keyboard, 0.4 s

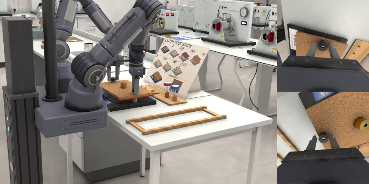R -3 508 1756, 0 100 1, -23 -1 97, 42. L -125 507 1970, 1 100 0, 77 0 64, 42. Base. Camera 593, 1 28 96, 100 -2 0

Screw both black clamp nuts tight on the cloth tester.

R> q17 x24 L> q17 x24
